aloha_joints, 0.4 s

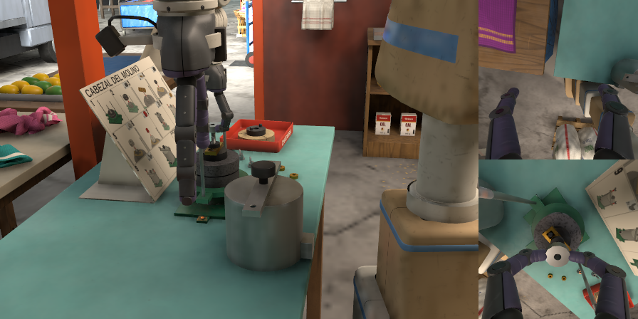R joints 101 26 -127 88 -58 11 -157, 428 -265 167, 0 0 -100, 63 -78 0, 28, tips 0 -24 130, 0 21 130. L joints 121 44 -114 101 -83 20 -126, 392 339 328, 0 0 -100, 0 -100 0, 126, tips 0 75 146, 0 -74 147. Torso joints 604. Base. Camera 327 846 522, 4 -93 -36, -100 -3 -3
[2.107, 0.766, -1.992, 1.769, -1.457, 0.358, -2.197, 1.00, 0.000, 0.075, 0.146, 0.000, -0.074, 0.147, 1.765, 0.450, -2.217, 1.537, -1.009, 0.188, -2.741, 0.22, 0.000, -0.024, 0.130, 0.000, 0.021, 0.130, 0.604, 0.000, 0.000, 0.000]

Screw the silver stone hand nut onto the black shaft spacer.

[2.107, 0.766, -1.992, 1.769, -1.457, 0.358, -2.197, 1.00, 0.000, 0.075, 0.146, 0.000, -0.074, 0.147, 1.744, 0.448, -2.222, 1.525, -0.995, 0.176, -2.745, 0.10, 0.000, -0.018, 0.127, 0.000, 0.011, 0.127, 0.604, 0.000, 0.000, 0.000]
